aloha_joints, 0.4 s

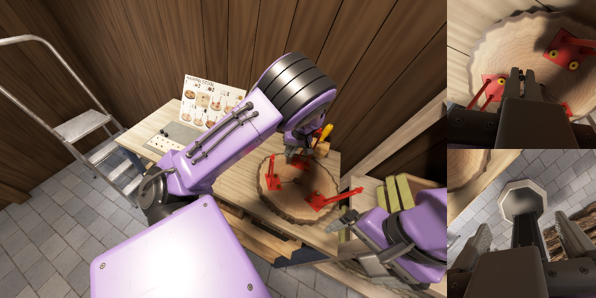R joints 139 27 66 119 104 87 -129, 356 -44 277, 0 0 -100, 0 -100 0, 94. L joints 134 -12 -14 88 36 -56 47, 566 274 146, 3 5 -100, 74 -67 -1, 9. Torso joints 792. Base. Head 58 49. Camera 92 66 665, 35 56 -75, 85 -53 0
[2.347, -0.210, -0.243, 1.541, 0.624, -0.977, 0.827, 0.10, 2.432, 0.474, 1.143, 2.078, 1.818, 1.520, -2.255, 1.00, 0.792, 0.000, 0.000, 0.000, 1.013, 0.854]

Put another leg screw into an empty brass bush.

[2.069, -0.236, -0.187, 1.087, 0.584, -1.114, 0.881, 0.05, 2.432, 0.474, 1.144, 2.078, 1.819, 1.520, -2.254, 1.00, 0.792, 0.000, 0.000, 0.000, 1.013, 0.854]
